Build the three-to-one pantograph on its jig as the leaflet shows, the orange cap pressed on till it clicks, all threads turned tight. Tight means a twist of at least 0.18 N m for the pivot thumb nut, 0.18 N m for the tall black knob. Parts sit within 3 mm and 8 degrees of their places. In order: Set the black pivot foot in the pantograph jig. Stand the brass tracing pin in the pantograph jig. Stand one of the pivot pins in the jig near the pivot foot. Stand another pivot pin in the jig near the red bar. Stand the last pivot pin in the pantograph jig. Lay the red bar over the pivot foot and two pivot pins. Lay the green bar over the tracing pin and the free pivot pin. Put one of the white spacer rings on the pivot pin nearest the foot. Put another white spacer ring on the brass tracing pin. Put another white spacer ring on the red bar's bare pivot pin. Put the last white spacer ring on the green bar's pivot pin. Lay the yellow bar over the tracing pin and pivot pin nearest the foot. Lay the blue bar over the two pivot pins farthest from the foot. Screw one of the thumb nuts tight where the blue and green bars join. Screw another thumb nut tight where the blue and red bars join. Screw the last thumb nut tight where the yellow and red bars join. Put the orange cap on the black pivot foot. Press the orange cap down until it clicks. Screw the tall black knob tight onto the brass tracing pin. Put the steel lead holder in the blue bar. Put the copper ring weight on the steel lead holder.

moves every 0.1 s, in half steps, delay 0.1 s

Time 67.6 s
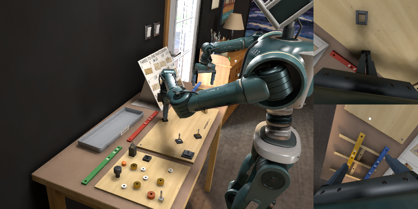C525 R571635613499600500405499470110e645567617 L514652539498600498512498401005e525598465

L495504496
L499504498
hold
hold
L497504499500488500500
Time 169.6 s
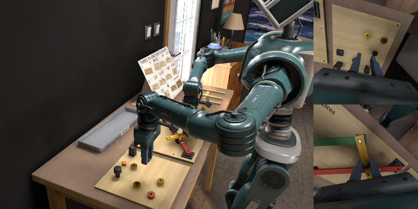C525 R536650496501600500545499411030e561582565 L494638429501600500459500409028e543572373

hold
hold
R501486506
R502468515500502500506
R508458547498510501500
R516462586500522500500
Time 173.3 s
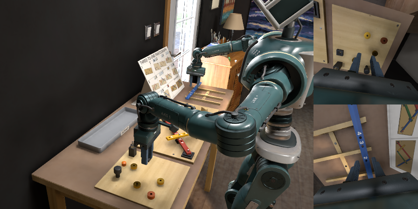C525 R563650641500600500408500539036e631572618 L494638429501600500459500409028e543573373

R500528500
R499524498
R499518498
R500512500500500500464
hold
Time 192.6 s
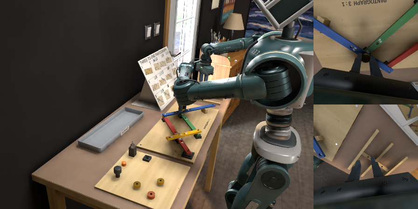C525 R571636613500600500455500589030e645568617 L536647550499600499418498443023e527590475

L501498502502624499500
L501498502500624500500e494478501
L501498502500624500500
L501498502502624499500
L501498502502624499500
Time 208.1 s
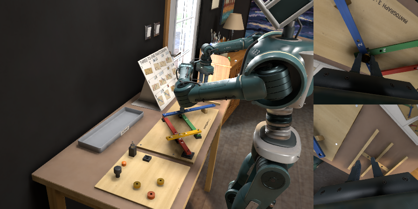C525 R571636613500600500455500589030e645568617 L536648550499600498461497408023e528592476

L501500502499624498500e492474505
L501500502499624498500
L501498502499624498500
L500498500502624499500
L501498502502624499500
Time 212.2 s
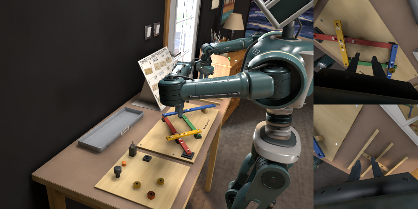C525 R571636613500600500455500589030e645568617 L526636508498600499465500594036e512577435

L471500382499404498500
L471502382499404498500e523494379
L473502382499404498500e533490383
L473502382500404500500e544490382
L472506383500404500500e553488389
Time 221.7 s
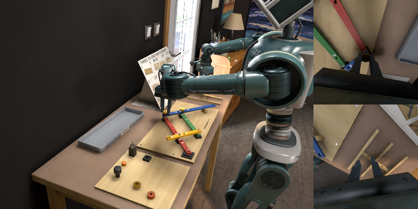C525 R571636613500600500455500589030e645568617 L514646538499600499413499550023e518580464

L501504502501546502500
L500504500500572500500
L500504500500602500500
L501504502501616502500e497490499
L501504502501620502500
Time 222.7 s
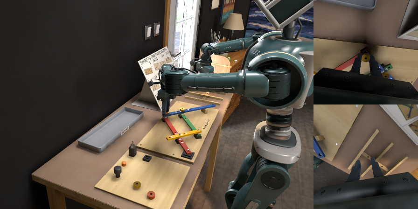C525 R571636613500600500455500589030e645568617 L514646538499600500568501573023e517577464

L502504503501612502500
L501504502502574499500e499498503
L501504502502530499500
hold
hold
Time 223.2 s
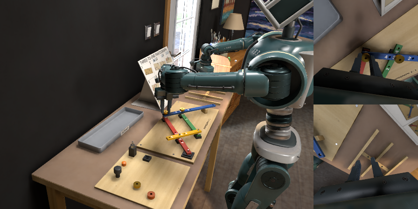C525 R571636613500600500455500589030e645568617 L514646538499600500596501528023e517576464

L500500500500500500500
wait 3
L501502502502450499510
L501504502502400499508
L500504500499378498500
L500502500499378498500e501500502
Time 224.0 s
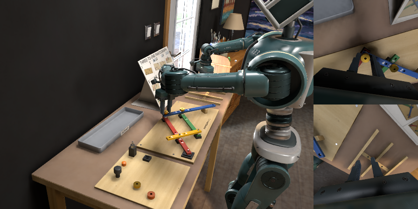C525 R571636613500600500455500589030e645568617 L514647538499600500566501575031e517578464

L499500503502378499500
L498500501500376500500
L499500498499376498500
L500500500499376498500
L500500500500376500500e502504499
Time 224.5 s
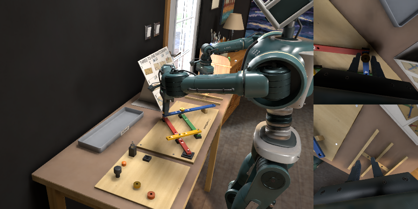C525 R571636613500600500455500589030e645568617 L513647538498600499461500592031e518580464

L500500500500376500500
L502500499501376497500
L502502499501376497500e501506497
L500500500500376500500
L500500500500376500500
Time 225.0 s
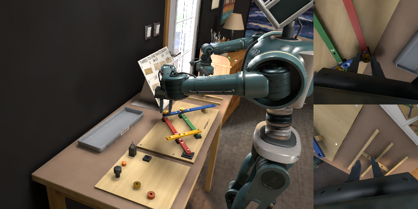C525 R571636613500600500455500589030e645568617 L514647538498600499400498504031e518581464

L500500500499376498500
L499502498501376497500
L500500500499378498500e503508501
L500500500500378500500
L500500500500376500500
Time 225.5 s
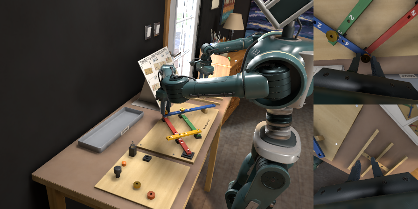C525 R571636613500600500455500589030e645568617 L514647539499600499453499412031e519584464

L500502500502376499500
L500500500501376497500e502510496
L500500500499376498500
L499500498499376498500
L500500500500392500487
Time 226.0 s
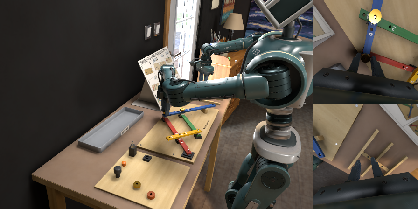C525 R571636613500600500455500589030e645568617 L514647539500600500559500420031e520588463

L500500500500476500500e499500498
L501500502501568502500
L500500500501614502500
L501500502500624500500e497482502
L501500502500624500500
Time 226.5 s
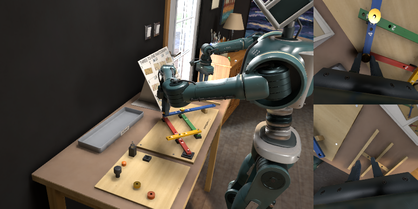C525 R571636613500600500455500589030e645568617 L514647538499600500517500402025e519587463

L501500502501626502490
L501500502501624502500
L501500502500624500500e497484502
L501500502500624500500
L501500502501624502500
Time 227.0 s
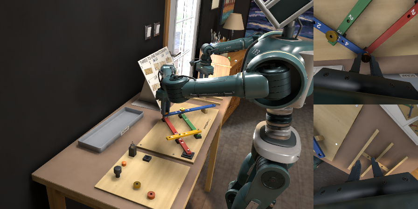C525 R571636613500600500455500589030e645568617 L514647538499600499418499442025e519583464

L501500502501624502500
L500500500500624500500e497486502
L500500500500624500500
L501500502501624502500
L501500502501624502500
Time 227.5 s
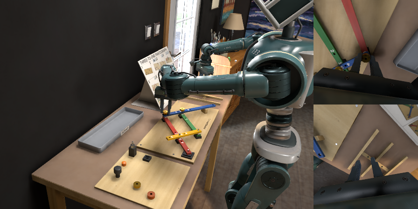C525 R571636613500600500455500589030e645568617 L514647538499600499412499548025e518581464

L500500500501624502500e496488498
L498500501501624502500
L499500503501624502500
L499500503501624502500e498492501
L499500503501624502500
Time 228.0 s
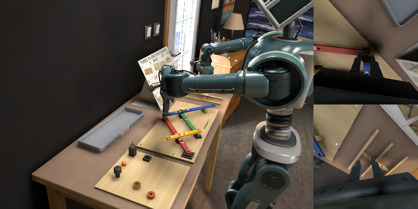C525 R571636613500600500455500589030e645568617 L514647538498600499505501600025e518579465

L499500503503624501500
L500500504503624501500e499494498
L502500503503624501500
L502500503501616502500
L501500502500574500500
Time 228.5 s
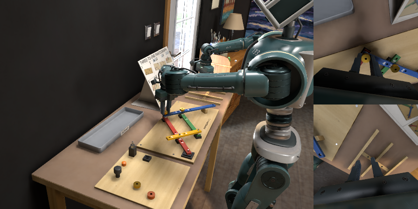C525 R571636613500600500455500589030e645568617 L513647538498600500592502540024e517577465

L501500502502530499500
hold
hold
L501500502500450500510e500496500
L501500502499400498506
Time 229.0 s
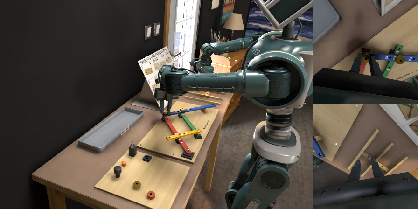C525 R571636613500600500455500589030e645568617 L513647538499600500595501531024e517577464

L500500500499378498500
L499500498501376497500e499504498
L499500498502376499500
L500500500500376500500
L500502500499376498500
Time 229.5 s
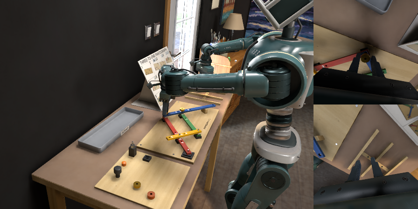C525 R571636613500600500455500589030e645568617 L514647539498600500505500600030e517579464

L500502500499376498500e503506501
L499500498499376498500
L500498500500376500500
L500500500500376500500e502506499
L500502500499376498500
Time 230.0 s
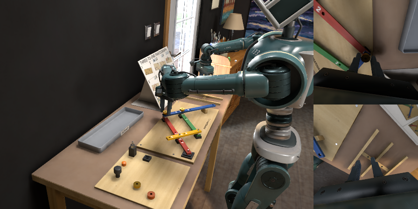C525 R571636613500600500455500589030e645568617 L514647539498600499412499548030e518581464

L500500500501376497500
L500500500501376497500e501508497
L499500498500376500500
L500500500500376500500
L503500501499376498500
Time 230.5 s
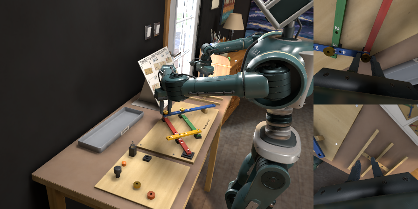C525 R571636613500600500455500589030e645568617 L514647539499600499419499441030e519583464

L499500498499376498500e503510501
L500500500502376499500
L500502500500376500500
L500502500499376498500e504512500
L500500500499376498500
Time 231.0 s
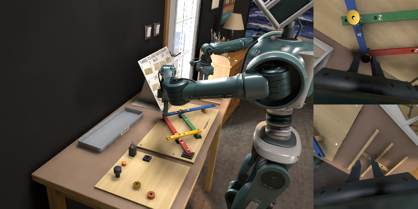C525 R571636613500600500455500589030e645568617 L514647539499600499518499402030e520587464

L500500500502376499500
L500500500500394500488
L499500498500476500500e499498498
L500500500500566500500
L500500500501614502500
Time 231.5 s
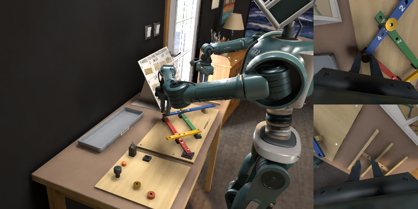C525 R571636613500600500455500589030e645568617 L514647538500600500558500419025e520588463

L501500502501624502500
L501500502501624502500e495482503
L501500502500624500490
L500500500500624500500
L500500500501624502500
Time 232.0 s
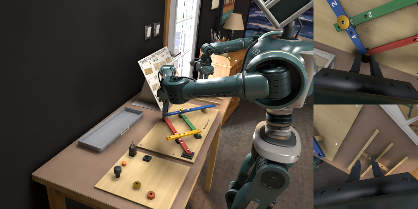C525 R571636613500600500455500589030e645568617 L514647538500600499462499408024e519585464

L498500501501624502500e496484500
L498500501501624502500
L499500503499624503500
L499500503499624503500
L499500503501624502500e497486502
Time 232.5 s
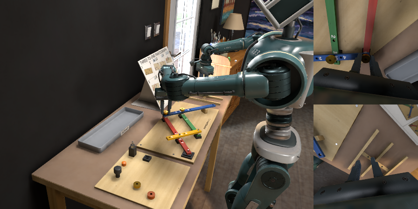C525 R571636613500600500455500589030e645568617 L514648538499600499400499506023e518582464

L499500503501624502500
L499500503501624502500
L499500503501624502500
L499500503503624501500e497490499
L501500502503624501500
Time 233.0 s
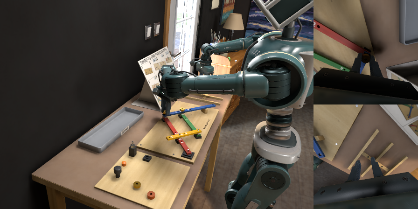C525 R571636613500600500455500589030e645568617 L514648538499600499462501592023e518579465

L502500503501624502500
L502500503501624502500
L502500503503624501500e497490499
L502500503503624501500
L502500503503626501500
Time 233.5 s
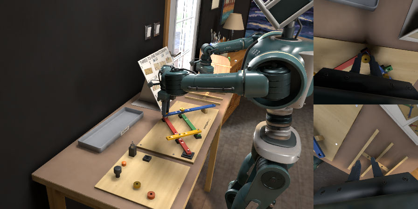C525 R571636613500600500455500589030e645568617 L513648538498600499567502574023e517577465

L502500503502616499500
L502500503502574499500
hold
L502500503502506499500
hold
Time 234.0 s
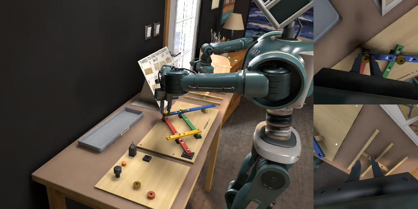C525 R571636613500600500455500589030e645568617 L513648538499600500596501528023e517577465

hold
L501500502502448499510e499494498
L501500502502398499508
L500500500500378500500
L502500499500376500500
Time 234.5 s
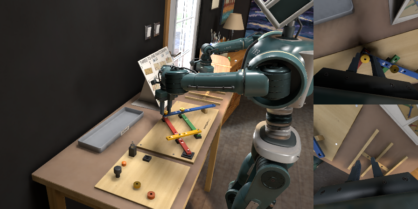C525 R571636613500600500455500589030e645568617 L514648539499600500566501575031e517578465

L502500499499376498500e501506502
L500500500501376497500
L498500501500376500500
L499500498499376498500e501504502
L500500500499376498500
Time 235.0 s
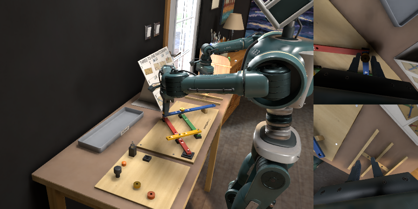C525 R571636613500600500455500589030e645568617 L514648539498600499461500592031e518579465

L500500500500376500500
L502502499500376500500
L499500498501376497500e501506497
L499500498501376497500
L500500500500376500500
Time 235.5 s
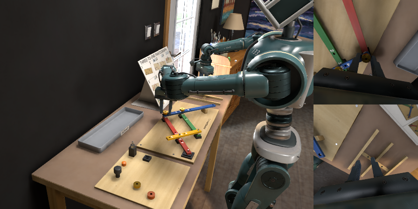C525 R571636613500600500455500589030e645568617 L514648538499600499400499504031e518581464

L500502500499376498500
L500500500499376498500e502508499
L500500500500378500500
L500500500500378500500
L500500500501376497500e502510496
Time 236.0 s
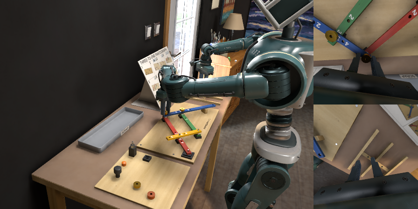C525 R571636613500600500455500589030e645568617 L514648539499600499453499412031e519585464

L500500500501376497500
L500500500500376500500
L500500500500376500500
L500500500500376500500e503512498
L500500500499394498487
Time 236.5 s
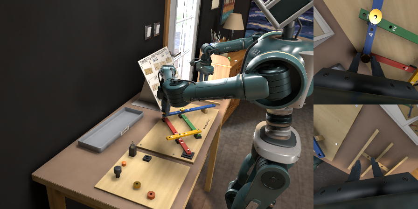C525 R571636613500600500455500589030e645568617 L514648539499600500559500419031e520588463

L500500500500476500500
L500502500500566500500
L500502500500614500500e496484500
L500502500500624500500
L500502500501624502500
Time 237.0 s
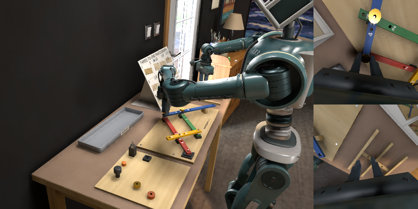C525 R571636613500600500455500589030e645568617 L514648538500600499517499401025e519586464

L500502500501624502490e496486500
L500502500501626502500
L501500502500624500500
L501500502500624500500
L501500502501624502500e497486502
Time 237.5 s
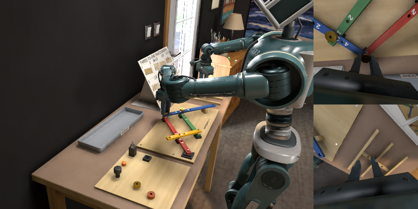C525 R571636613500600500455500589030e645568617 L514648538499600499418499442024e519584464

L501500502501624502500
L501500502501624502500
L501500502501624502500e497490499
L501500502501624502500
L499500503501624502500
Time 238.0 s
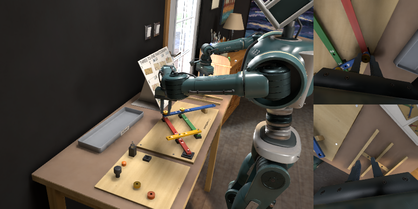C525 R571636613500600500455500589030e645568617 L514648538498600499413499549024e518581464

L499502503501624502500e498488504
L499500503501624502500
L499500503501622502500
L499500503501624502500
L499500503501624502500e498490501
